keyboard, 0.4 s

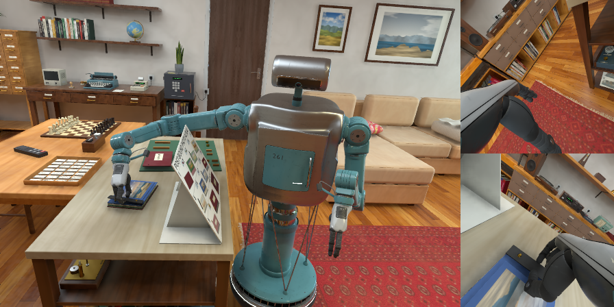R -352 563 930, 11 99 0, -5 0 -100, 10, tips 18 29 107, 18 62 108, 6 45 64. L 396 629 843, 4 99 16, 26 -17 95, 96, tips 15 12 123, 21 -106 124, 4 -106 125. Base. Camera 1388, 2 36 93, 100 -6 0

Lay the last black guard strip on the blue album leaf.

R> d1 f2 w1 x4
